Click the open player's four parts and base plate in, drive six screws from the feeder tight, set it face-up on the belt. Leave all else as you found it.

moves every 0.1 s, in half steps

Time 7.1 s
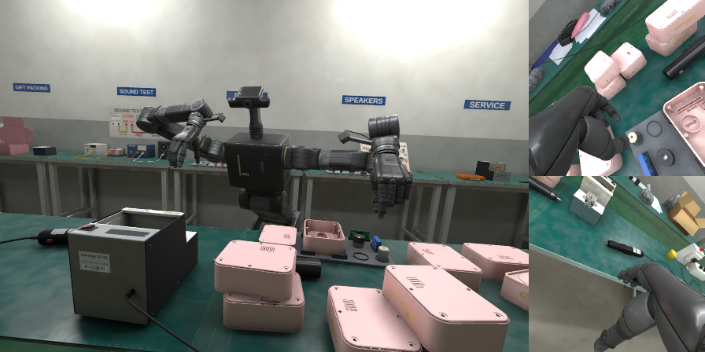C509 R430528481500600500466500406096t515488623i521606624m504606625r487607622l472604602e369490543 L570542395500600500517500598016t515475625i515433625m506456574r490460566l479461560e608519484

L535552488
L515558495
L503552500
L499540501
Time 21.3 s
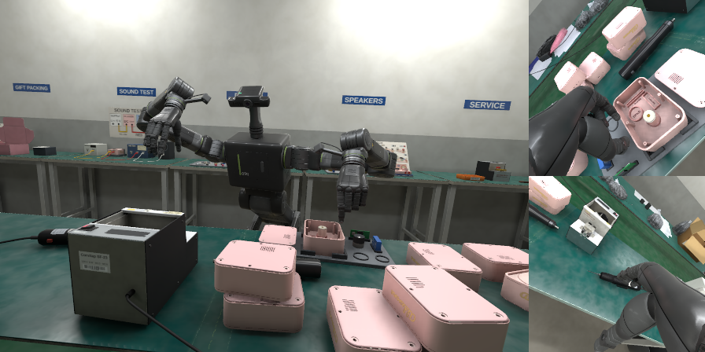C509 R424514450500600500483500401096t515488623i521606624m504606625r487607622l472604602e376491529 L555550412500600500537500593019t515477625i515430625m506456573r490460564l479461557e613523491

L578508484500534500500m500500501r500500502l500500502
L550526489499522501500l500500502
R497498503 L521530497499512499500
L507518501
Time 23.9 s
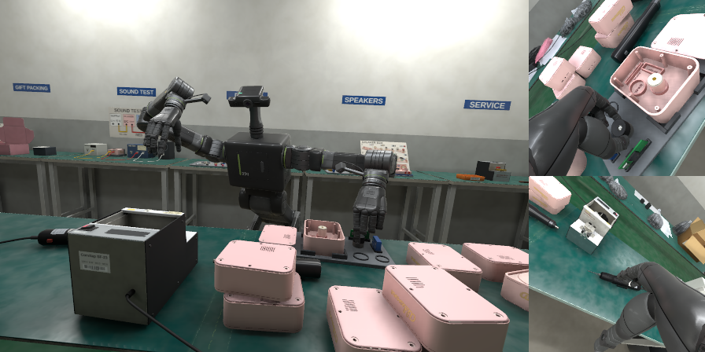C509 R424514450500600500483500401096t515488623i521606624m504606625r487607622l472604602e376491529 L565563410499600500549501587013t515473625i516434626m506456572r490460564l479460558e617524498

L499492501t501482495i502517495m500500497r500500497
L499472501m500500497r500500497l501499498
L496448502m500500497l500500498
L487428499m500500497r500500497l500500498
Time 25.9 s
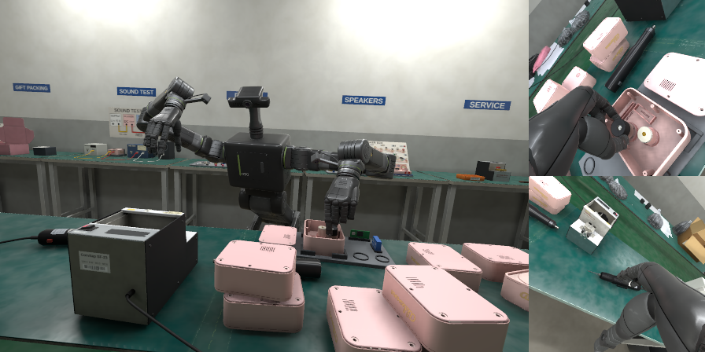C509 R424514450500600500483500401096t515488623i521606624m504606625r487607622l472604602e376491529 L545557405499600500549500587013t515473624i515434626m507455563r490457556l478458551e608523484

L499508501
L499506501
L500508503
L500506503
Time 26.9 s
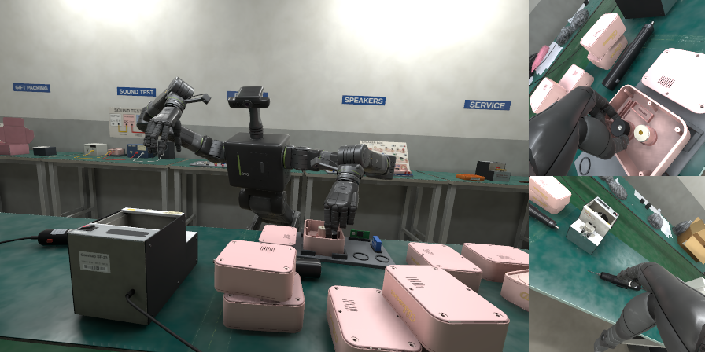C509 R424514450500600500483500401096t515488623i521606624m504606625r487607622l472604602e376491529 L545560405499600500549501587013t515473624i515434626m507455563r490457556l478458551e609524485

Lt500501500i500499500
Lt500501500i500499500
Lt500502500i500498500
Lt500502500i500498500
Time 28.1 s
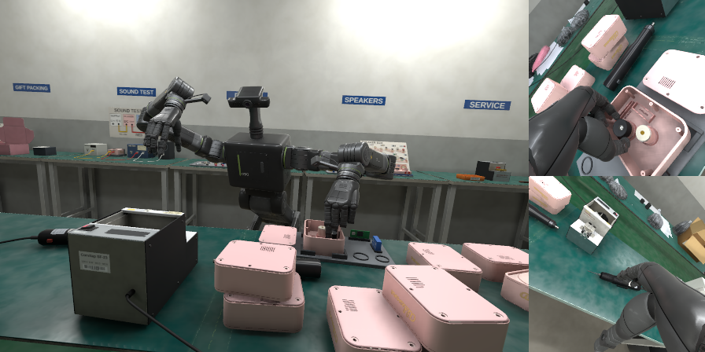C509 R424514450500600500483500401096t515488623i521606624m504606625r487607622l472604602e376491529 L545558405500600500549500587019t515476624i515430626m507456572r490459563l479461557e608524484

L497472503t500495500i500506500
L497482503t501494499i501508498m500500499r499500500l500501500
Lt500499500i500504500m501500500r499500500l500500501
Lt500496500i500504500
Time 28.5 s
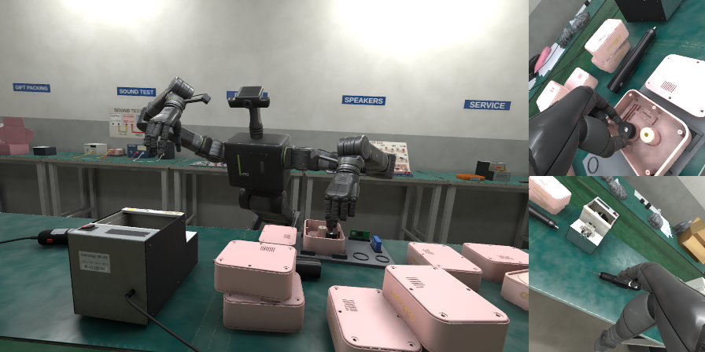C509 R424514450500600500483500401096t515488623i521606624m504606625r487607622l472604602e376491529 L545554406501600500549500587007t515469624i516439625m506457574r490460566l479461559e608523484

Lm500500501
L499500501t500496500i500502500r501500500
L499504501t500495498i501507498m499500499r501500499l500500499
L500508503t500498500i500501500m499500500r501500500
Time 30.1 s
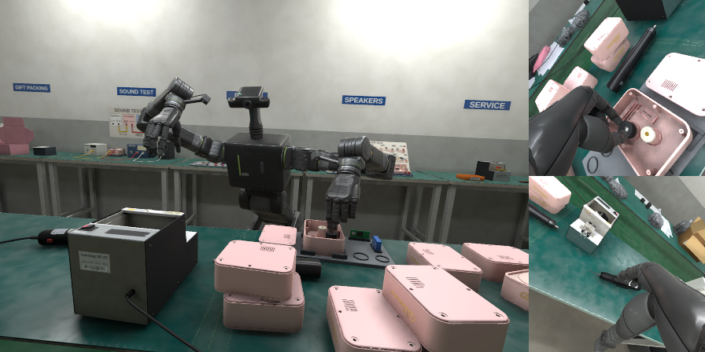C509 R424515450500600500483500401096t515488623i521606624m504606625r487607622l472604602e376491529 L546554405501600500549500587003t515465625i515438627m507457574r490460566l478461559e608523483

L574466510500476500500t500513499i500489499
L594484511500470500500t500516499i500488498
L597494508500468500500t500513500i500491499
L598500507500468500500t500508500i500494500
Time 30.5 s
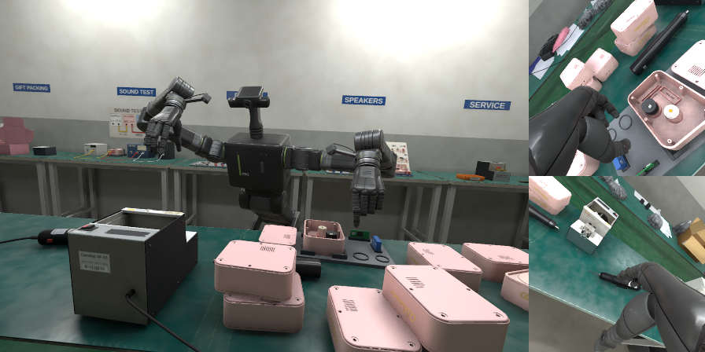C509 R424514450500600500483500401096t515488623i521606624m504606625r487607622l472604602e376491529 L563550407500600500531500595027t515481624i515424625m507457574r490460566l478461559e613523492

L585504506500470500500
L557518505499480499500
L526530504
L504524504501498499500
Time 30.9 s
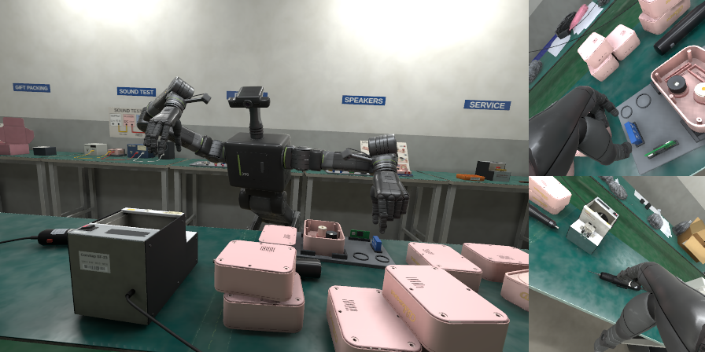C509 R424514450500600500483500401096t515488623i521606624m504606625r487607622l472604602e376491529 L576554407500600500517500599031t515485624i515422626m507457574r490460566l478461559e617523498

hold
L499498501
hold
hold
L499518501
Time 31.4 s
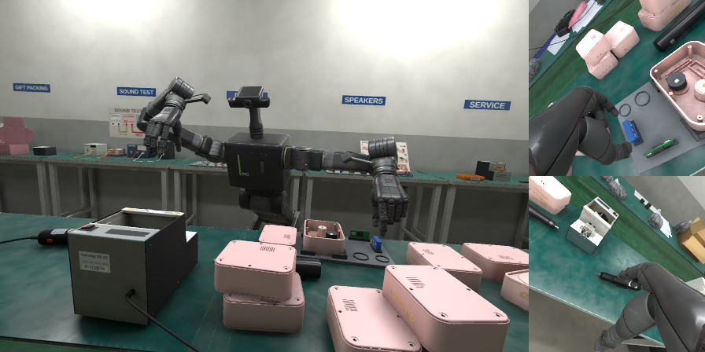C509 R424514450500600500483500401096t515488623i521606624m504606625r487607622l472604602e376491529 L576555407500600500517500599031t515485624i515422626m507457574r490460566l478461559e617523498

L499536501499498501500
L500542503
L500530503
L497514503
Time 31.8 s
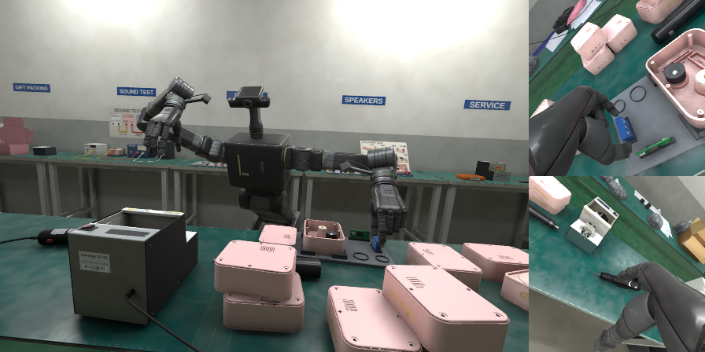C509 R424514450500600500483500401096t515488623i521606624m504606625r487607622l472604602e376491529 L576562407499600500516500599031t515485624i515422626m507457574r490460566l478461559e618524500

L497504503
hold
Lt500496500i500503500
Lt500494500i500506500
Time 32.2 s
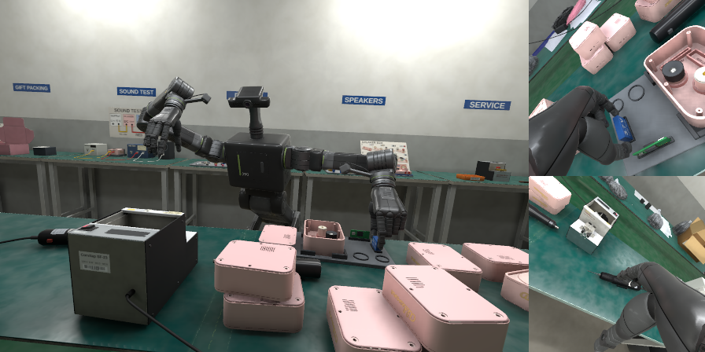C509 R424514450500600500483500401096t515488623i521606624m504606625r487607622l472604602e376491529 L576563407500600500516500599028t515483624i515423626m507457574r490460566l478461559e618524500

hold
Lt500495500i500506500
Lt500496500i500503500
Li501506499
Lt501490498i502512497m500500497r500500497l501500498
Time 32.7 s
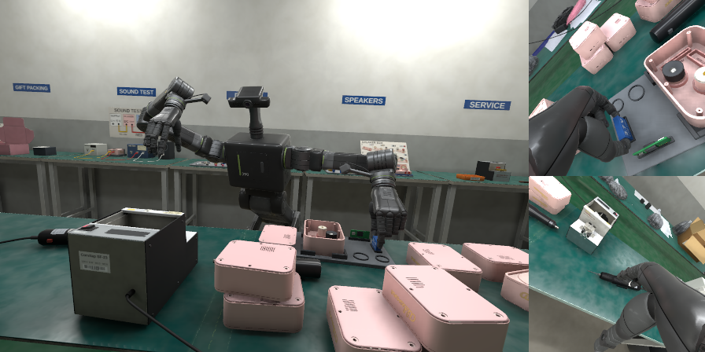C509 R424514450500600500483500401096t515488623i521606624m504606625r487607622l472604602e376491529 L576563407500600500516500599022t515479625i515427626m507457574r490460566l478461559e618524500

Lt501485497i502517496
L499492501t501484496i501515496m500500497r500500497l501499497
L499464501t501483496i501516496m500500497r500500497
L496436502m500500497l501500498
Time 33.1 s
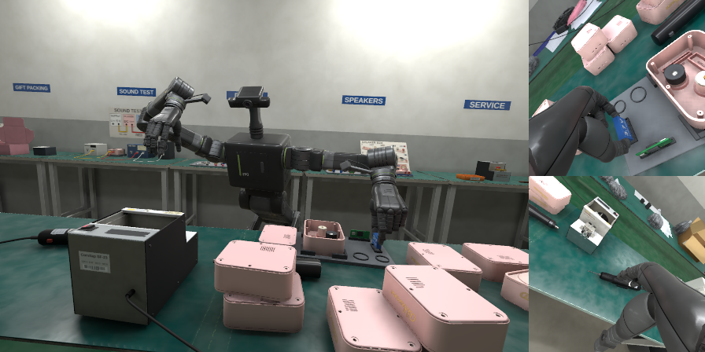C509 R424514450500600500483500401096t515488623i521606624m504606625r487607622l472604602e376491529 L576559407500600500516500599021t515478624i515429625m507457570r490460562l479460556e618524500

L473422503m500500497r500500497l500500498
L444428503m500500497l500500498e482490460
L412454502m500500497r500499497l500500498e474488451
L394480502499502499500e467486444
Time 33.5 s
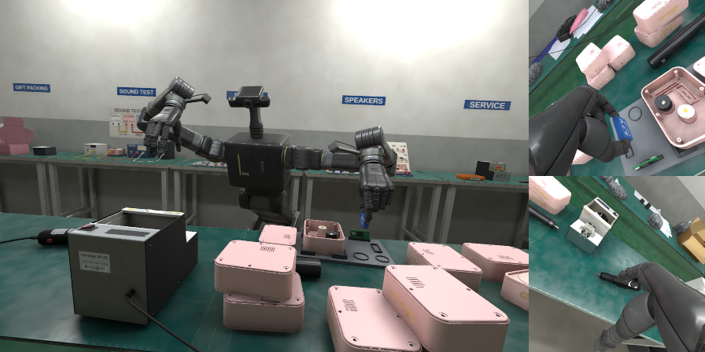C509 R424514450500600500483500401096t515488623i521606624m504606625r487607622l472604602e376491529 L566548407499600500516500599021t515478624i514429625m507457566r490460559l479460554e614522493

L385498503m500500497r500499498l500499498e463494443
L385498503e455496436
L387502504e451496438
L395510503m500499499r500499499l500499499e450494442
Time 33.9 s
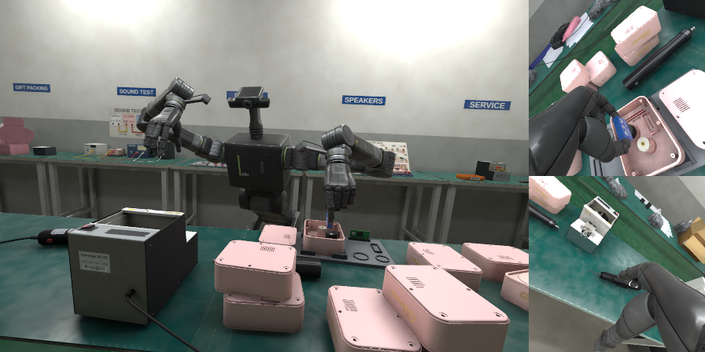C509 R424514450500600500483500401096t515488623i521606624m504606625r487607622l472604602e376491529 L540549407500600499517501599021t515478624i514429625m507457564r490459557l478459552e606521481

L431524503500502500500e465500464
L470542503
L495534503r500499499
hold
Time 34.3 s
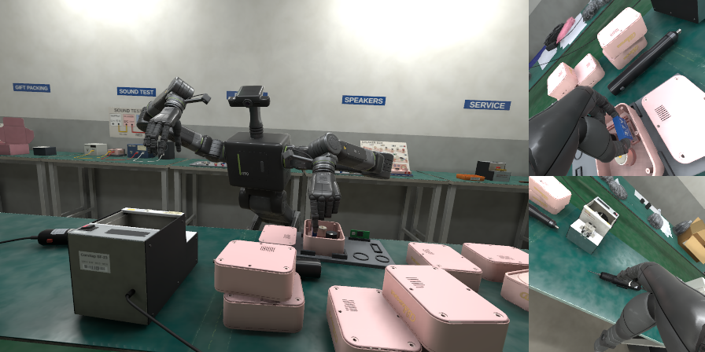C509 R424514450500600500483500401096t515488623i521606624m504606625r487607622l472604602e376490530 L534555407500600500517500599021t515478624i514429625m507456563r490458556l478458551e602522477

L500498503
hold
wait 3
L501496501
hold
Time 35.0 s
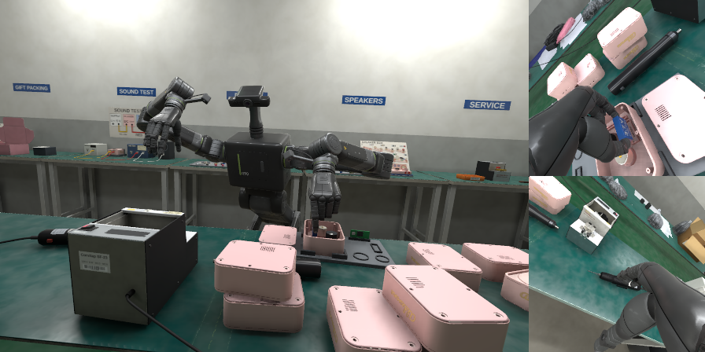C509 R424514450500600500483500401096t515488623i521606624m504606625r487607622l472604602e376490530 L534555407500600500517500598021t515478624i514429625m507456563r490458556l478458551e602522477

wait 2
L496500502
L493502502
L493504502
L496506502
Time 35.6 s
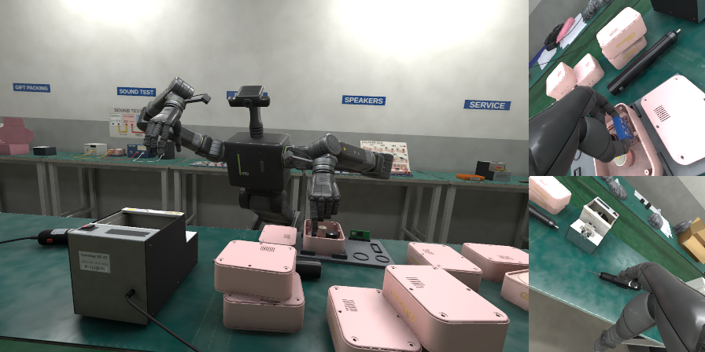C509 R424514450500600500483500401096t515488623i521606624m504606625r487607622l472604602e376490530 L534556407500600500517500599021t515478624i514429625m507456563r490458556l478458551e602522477

L499508501
L500508503
L500508503
L499508501
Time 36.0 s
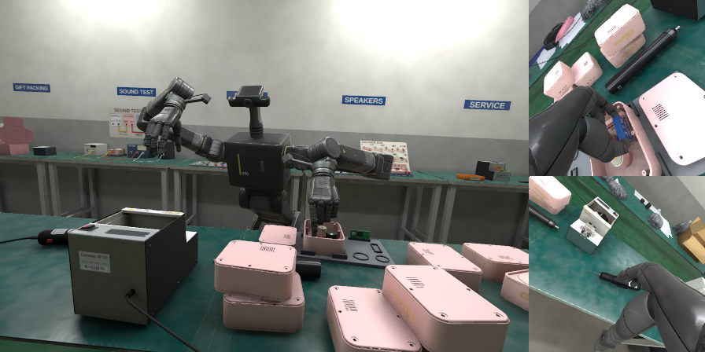C509 R424514450500600500483500401096t515488623i521606624m504606625r487607622l472604602e376490530 L533558407500600500517500598021t515478624i514429625m507456563r490458556l478458551e602523477

L499508501
L500508503
Lt500483496r499499500
hold
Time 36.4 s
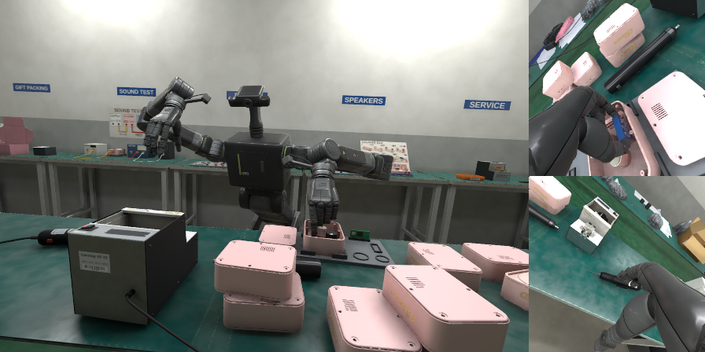C509 R424514450500600500483500401096t515488623i521606624m504606625r487607622l472604602e376490529 L533559407500600499517501598022t515478624i514429625m507456563r490458556l478458551e602523477

hold
L499500501
L499496501500500500500t500488498i502512498
Lt500496499i501504499
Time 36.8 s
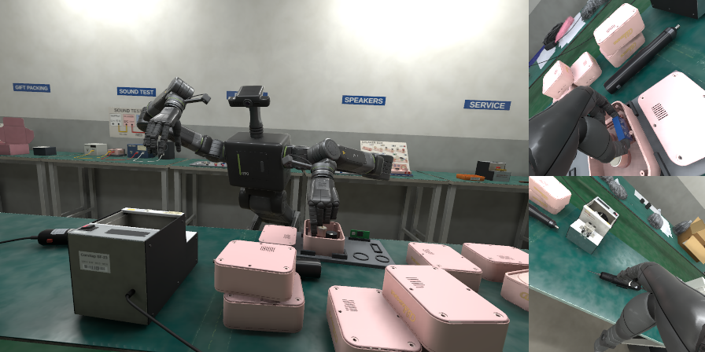C509 R424514450500600500483500401096t515488623i521606624m504606625r487607622l472604602e376491529 L533559407500600499517501599022t514479624i514429625m507456563r489457556l478458551e602523477

Lt500501500i500499500
Lt500501500i500499500
Lt500501500i500498500
Lt500502500i500498500
Lt500502500i500497500
Lt500502500i500498500
L499494504m500501504r500502503l501502502
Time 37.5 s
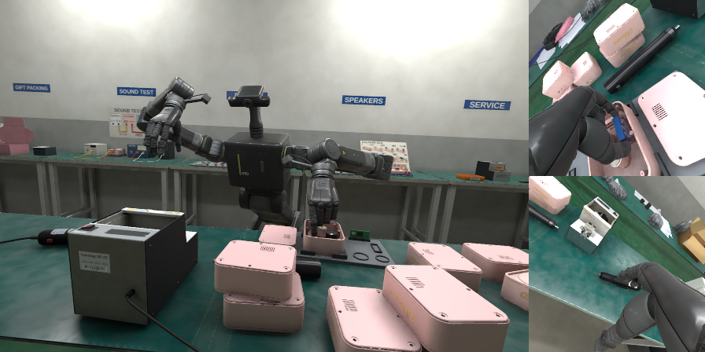C509 R424514450500600500483500401096t515488623i521606624m504606625r487607622l472604602e376490530 L533559407500600499517501598028t514483624i514425625m507456563r489457556l478458551e602523477

L500482503t501500500m500500506r501503504l500501503
L500468503500498500500t501496500i501502500m499501511r501502509l501502508
L500464503t501491500i501508500
L499470501t500488500i500511500r500500505
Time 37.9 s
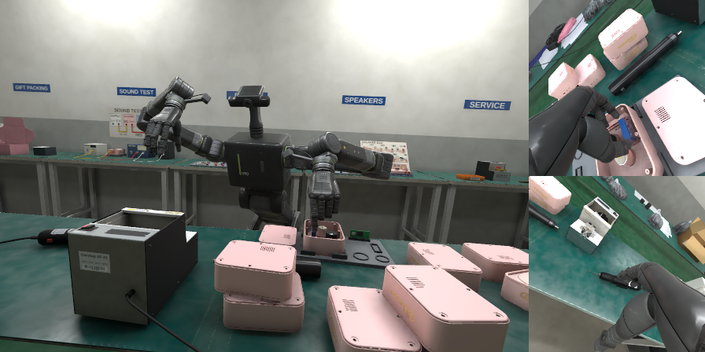C509 R424514450500600500483500401096t515488623i521606624m504606625r487607622l472604602e376490530 L534554407500600500516501599023t515480624i515427625m506457573r490460564l479461558e602522477

L499482501t500498500i500502500m500499501
Lt501493499i501507499m500499498r500500499l500500499
Lt500498500i500504500m500499500r500500501l500501500
Lt500497500i500504500
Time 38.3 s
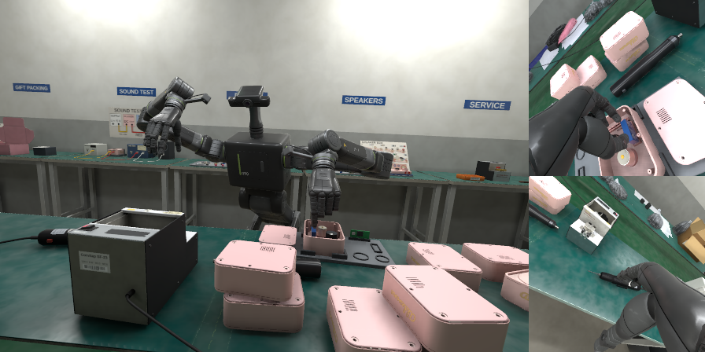C509 R424514450500600500483500401096t515488623i521606624m504606625r487607622l472604602e376490530 L533553407500600500516500599011t516471624i516435625m506456573r490460565l479461559e601522476

Li499500500m500500501r500500501l500500501
Lt500493498i501507498m500500499r500500498l500499499
Lt500499500i500501500m500500501r499500500l500499500
Lt500495499i500505499m500500499r500500499l500500499
Lt501491498i501509498m500500497r500500497l501500497
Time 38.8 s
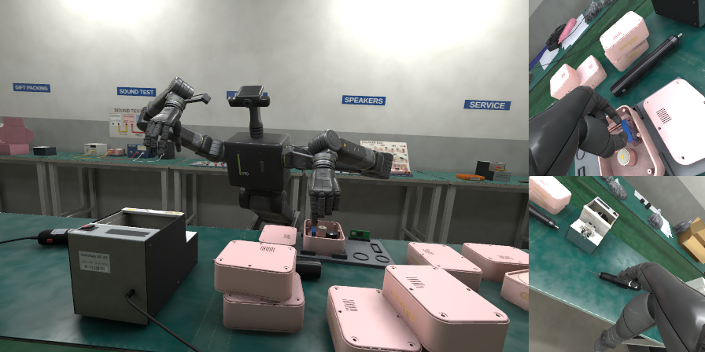C509 R424514450500600500483500401096t515488623i521606624m504606625r487607622l472604602e376490530 L533553407500600500516500599006t515468624i516439624m506456574r490460565l478461559e601522476

L500500503t500499500i500501500m500500501r500500501l501500500
L499504504501502499500t499504501i499495501m500500502
L497508503t499507502i499492502m500500502r500500502l500500502
L499508501l500500501
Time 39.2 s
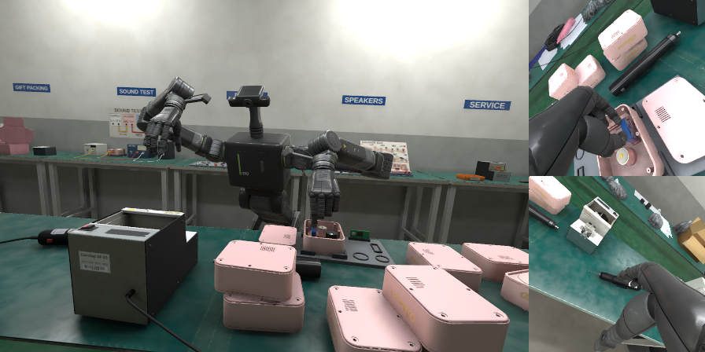C509 R424514450500600500483500401096t515488623i521606624m504606625r487607622l472604602e376490530 L533554408500600500517500598006t515468624i516438625m506456574r490460566l479461559e601522476

L501508501
L501508501
L500510503
L501516501
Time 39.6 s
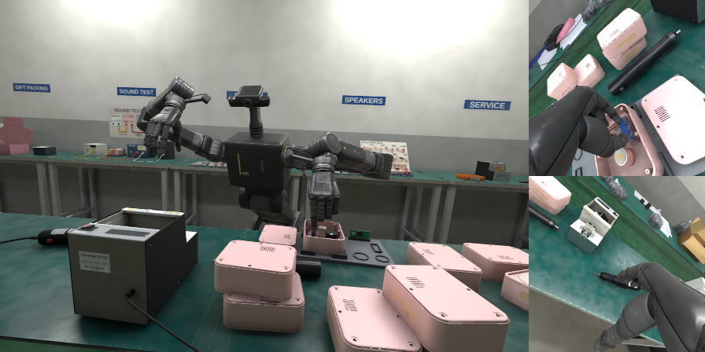C509 R424514450500600500483500401096t515488623i521606624m504606625r487607622l472604602e376490530 L533555407500600500517500598008t515470624i516437625m506456574r490460566l479461559e602522477

L504522501
L504528501
L506534502i499498501
L506540502
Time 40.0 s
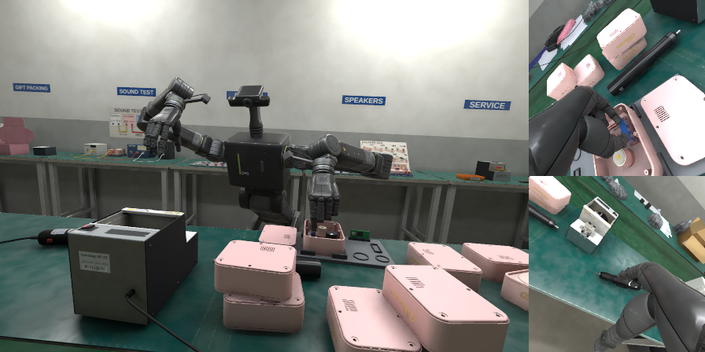C509 R424514451500600500483500401096t515488623i521606624m504606625r487607622l472604602e376491529 L534556407500600499517501598008t515470624i516438625m506456574r490460566l479461559e602523477

L506538502
L506538502
hold
Li499497501
hold
Lt500501501
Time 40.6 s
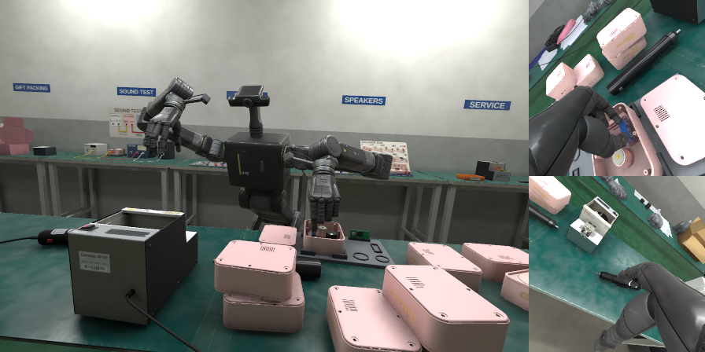C509 R424514451500600500483500401096t515488623i521606624m504606625r487607622l472604602e376491529 L534557407499600498518502598007t515469624i515438625m506456574r490460566l479461559e602523477

hold
L506536502t500502501i499496501
L504526501
L503510503t499502501
L504484504
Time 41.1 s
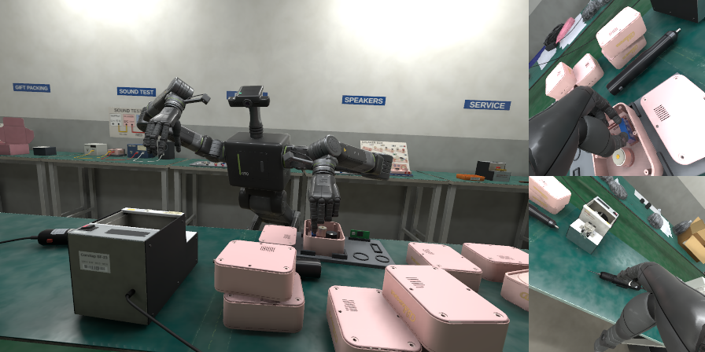C509 R424515450500600500483500401096t515488623i521606624m504606625r487607622l472604602e376491529 L534556407500600500517500598007t515469624i515438625m506456574r490460566l479461559e602523477

L510458506t499503501i499495501e501482501
L526450515t500501500i499498500
L538464523i500501499
L531486517t500499499i500502499
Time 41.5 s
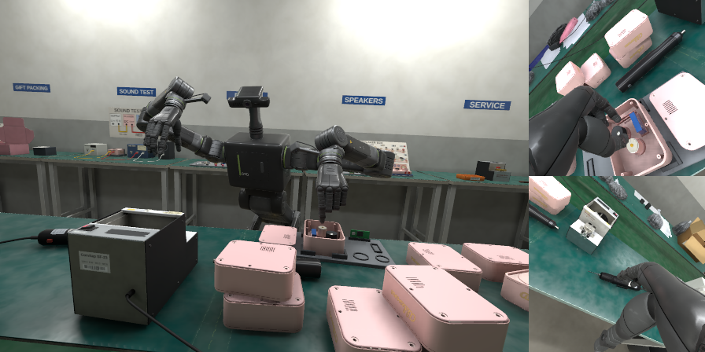C509 R424514450500600500483500401096t515488623i521606624m504606625r487607622l472604602e376491529 L539549410500600500517500599010t515471625i515436625m506456574r490460566l479461559e604521480

L513496506i500502500
hold
R497502500
hold
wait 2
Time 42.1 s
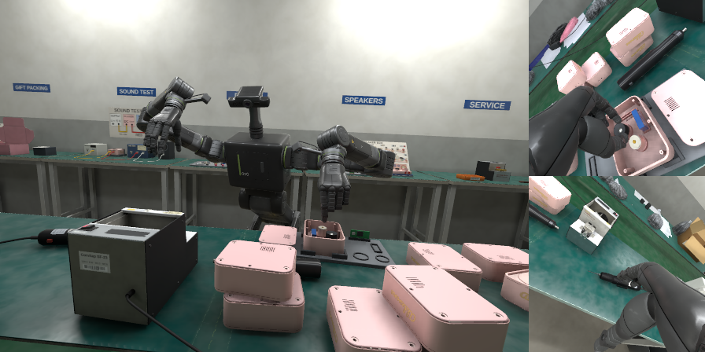C509 R424514450500600500483500401096t515488623i521606624m504606625r487607622l472604602e376491529 L540549410500600500517500598009t515470624i515437626m506456574r490460566l479461559e605521481

Lt500504501i500494501m500500504
Lt500517503i501484502m499497521
Lt500528502i502472502m498475543
Lt501536498i508465498m499452546
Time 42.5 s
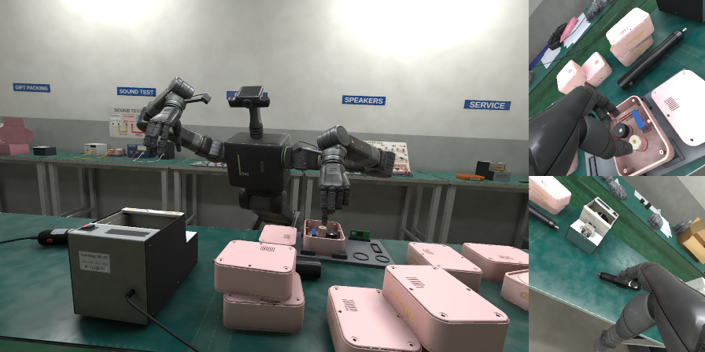C509 R424514450500600500483500401096t515488623i521606624m504606625r487607622l472604602e376491529 L540549410500600500517500598046t515490627i516414628m505446608r490460566l479461559e605521481

Lt501527496i505478497m501449528
Li506486496m502465508
Lt500506498i503493498m501480500
Lm501489500
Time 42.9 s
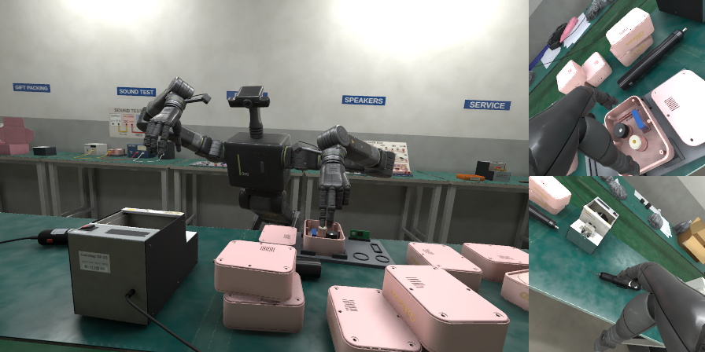C509 R424514450500600500483500401096t515488623i521606624m504606625r487607622l472604602e376491529 L540549410500600500517500598096t515511623i523399626m506400625r490460566l479461559e605521481

Lm500493500
Lt500494502i500502501m500502500
L504498504499500501500t500487502i500508501m500509500
L512498508496498502500t500484501i500511501m500512500
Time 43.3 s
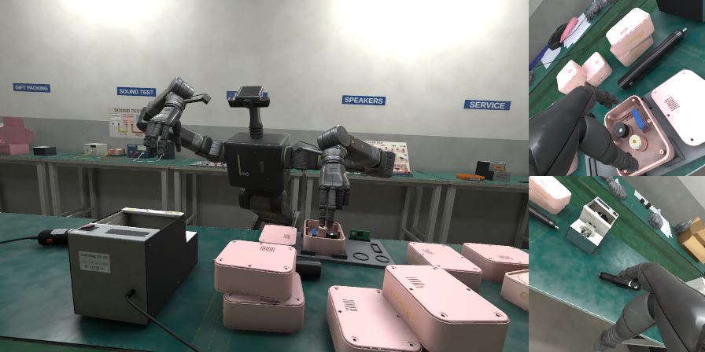C509 R424514450500600500483500401096t515488623i521606624m504606625r487607622l472604602e376491529 L541550410500600500517500598088t515503625i524401626m506401625r490460566l479461559e606521481

L518498510496498502500i500511500m500512500
L522496511494500500500t500491500i500510500m500512500
L525496511493500502500t500490500i500511500m500512500
L528498514493500502500t500486500i500511500m500512500
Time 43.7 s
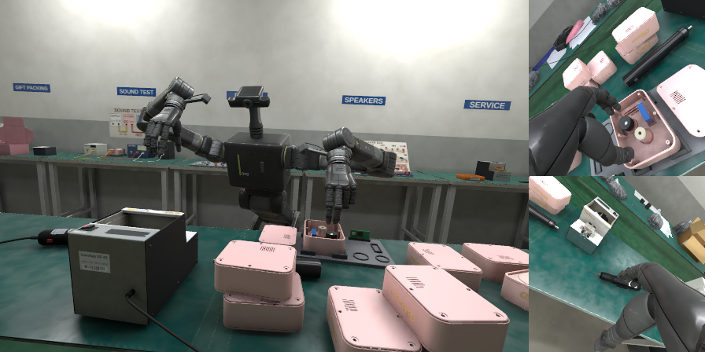C509 R424514450500600500483500401096t515488623i521606624m504606625r487607622l472604602e376491529 L545549412499600496517504599064t515492625i524413626m506414625r490460566l479461559e610522486

L532498515492500501500i500510500m500512500
L535498515492500501500t500490500i500511500m500512500
L534498516492500501500t500491500i500512500m500512500
L534498516492500501500t500491500i500513500m500510500
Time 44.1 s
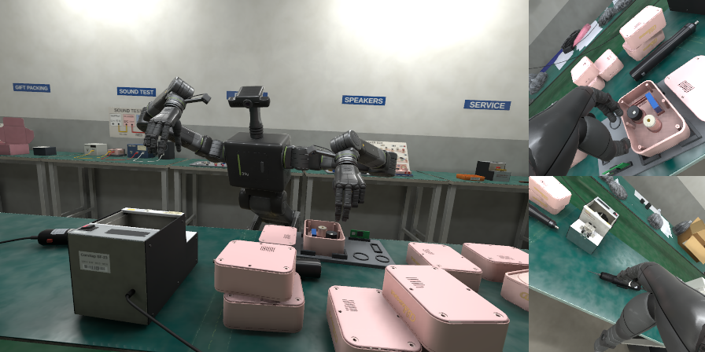C509 R424514450500600500483500401096t515488623i521606624m504606625r487607622l472604602e376491529 L552550414498599490517511598032t515477625i524429626m506431626r490460566l479461559e615522494

L534498516492500501500t500497500i500507500m500505500
L535498515493500502500t500496500i500505500m500503500
L535498515492500503500t500497499i500503499m500502499
L535498515490500502500t500499500i500502500m500501500
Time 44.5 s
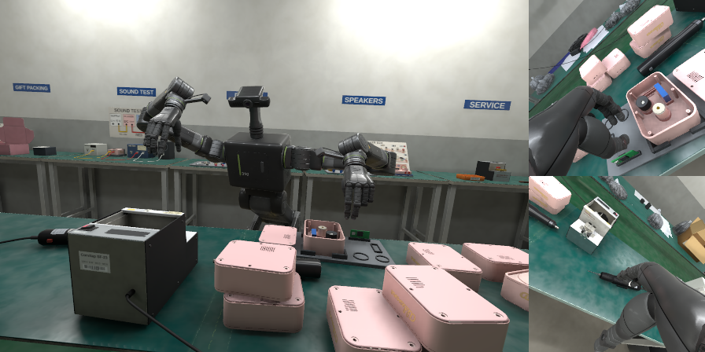C509 R424514450500600500483500401096t515488623i521606624m504606625r487607622l472604602e376491529 L560550417497599484516517597021t515472624i524436625m506435625r490460566l479461559e619523503

L532500515492500501500t500498500
L531502514494500500500
L526506513
L522510511497500500500
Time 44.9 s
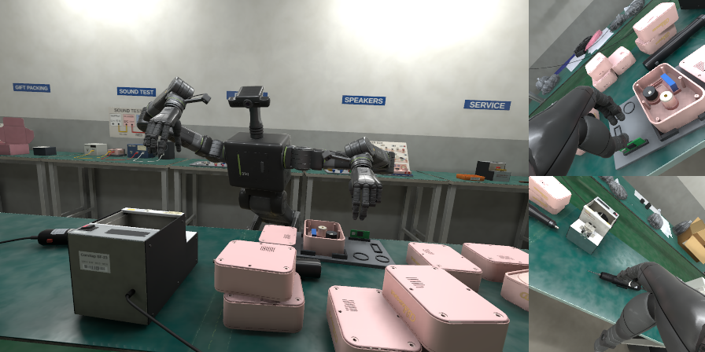C509 R424514450500600500483500401096t515488623i521606624m504606625r487607622l472604602e376491529 L566551419496598480516520597020t515471625i524436626m506435625r490460566l479461559e622523511

L516512509
L513510506
L510508506
L509506505
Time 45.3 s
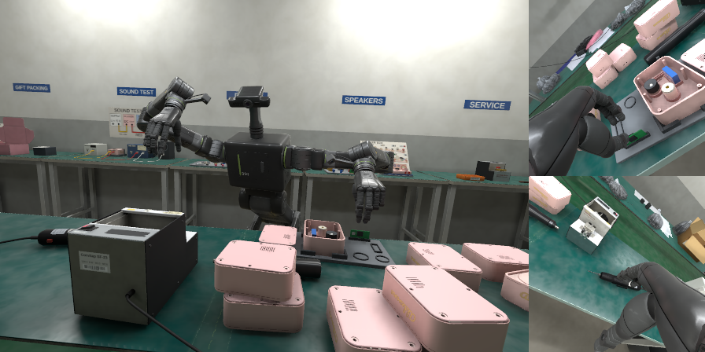C509 R424514450500600500483500401096t515488623i521606624m504606625r487607622l472604602e376491529 L569553420496598479516521596020t515470625i524436626m506435626r490460566l479461559e623523515

L504504504
hold
hold
hold
L500514503500502500500
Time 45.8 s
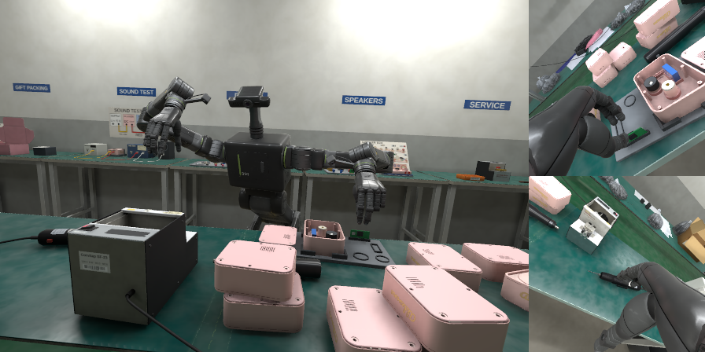C509 R424514450500600500483500401096t515488623i521606624m504606625r487607622l472604602e376491529 L569554420496598479516521596020t515470625i524436626m506435626r490460566l479461559e623523516

L500532503e502506504
L500538503500502500500
L497528503
L497516503
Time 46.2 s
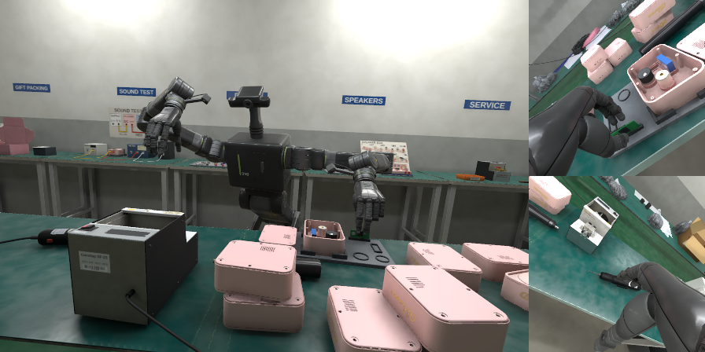C509 R424514450500600500483500401096t515488623i521606624m504606625r487607622l472604602e376491529 L569561420496598480517521596020t515470625i524436626m506435626r490460566l479461559e623523517

hold
hold
Lt500497500i500504500m500503500
Lt500495500i500507500m500505500
Lt500495500m500505500
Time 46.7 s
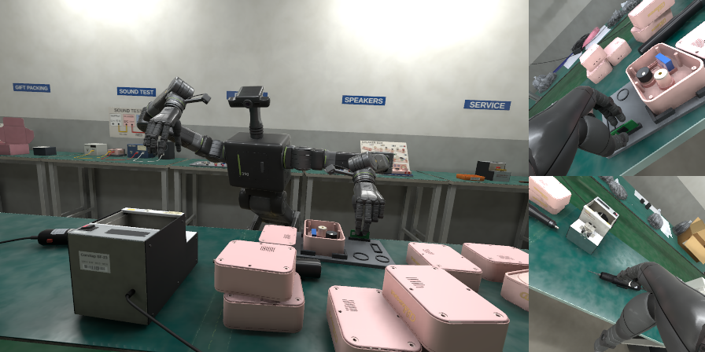C509 R424514450500600500483500401096t515488623i521606624m504606625r487607622l472604602e376491529 L569562420496598480517521596015t515468625i524439626m506438626r490460566l479461559e623523517

Lt500495500i500507500m500506500
Lt500495500i500507500m500506500
Lt499495500i500507500m500506500
Lt499500500i500502499m500506500
